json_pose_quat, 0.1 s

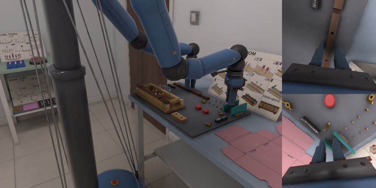R 537 -254 88, 0 0 -100, 57 82 0, 22. L 591 73 45, 0 0 -100, 100 0 0, 32. Base. Camera -270 -829 515, 46 80 -39, 86 -51 -2
{"right": {"position": [0.537, -0.254, 0.088], "rotation": [0.000, -0.297, -0.955, 0.000], "gripper": 0.022}, "left": {"position": [0.591, 0.073, 0.045], "rotation": [0.000, 0.707, 0.707, 0.002], "gripper": 0.032}, "base": [0.000, 0.000, 0.000]}

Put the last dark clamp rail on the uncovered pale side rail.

{"left": {"position": [0.591, 0.071, 0.032], "rotation": [-0.001, 0.707, 0.707, 0.001]}}
